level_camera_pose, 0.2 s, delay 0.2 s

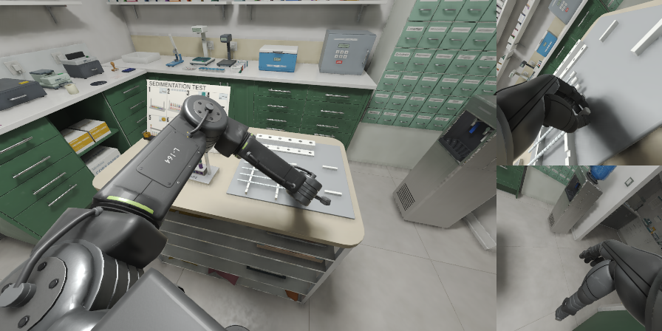R 479 283 47, 0 100 0, 87 0 50, 81, tips 13 -10 103, 18 89 104, 3 90 105, -11 90 102, -24 88 86. L 161 504 432, -9 97 23, -24 20 -95, 8, tips 13 -28 104, 20 -48 105, 5 -49 105, -8 -35 49, -17 -32 46. Base. Head 31 42. Camera 1394, 0 67 74, 100 0 0
R620571262500600500587500550081t500500500i500500500m500500500r500500500l500500500 L540626358491597523476520405008t500500500i500500500m500500500r500500500l500500500 B500500500 E500500

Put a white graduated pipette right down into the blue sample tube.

L537610358495598521478519405000t501491497i499505498m500503499l501500500
